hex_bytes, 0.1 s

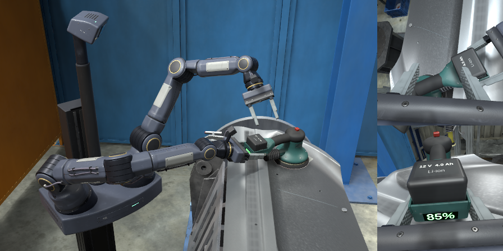R 249 766 1301, 88 26 40, 39 9 -92, 74. L 288 644 1324, 29 77 -57, -92 38 5, 66. Camera 1963, 0 45 89, 100 1 0

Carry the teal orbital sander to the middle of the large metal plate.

80080080080080080075B7CA7DE7FD8128138EF66C
